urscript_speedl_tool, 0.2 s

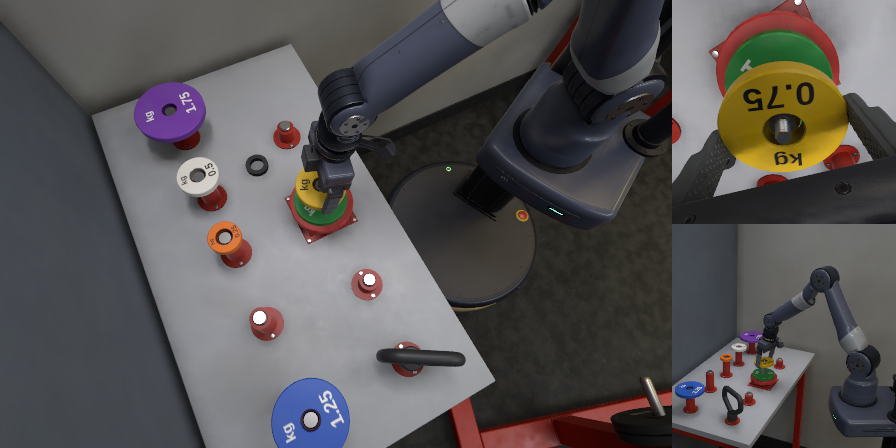R -9 635 322, -17 99 -4, 25 0 -97, 94. Base. Camera 1558, 3 93 36, 100 -3 0

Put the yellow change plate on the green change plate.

speedl(in_tool([0.020, -0.003, 0.119, 0.00, 0.00, 0.00]), a=5)
rq_move(60)
set_base([0.000, 0.000, 0.00])
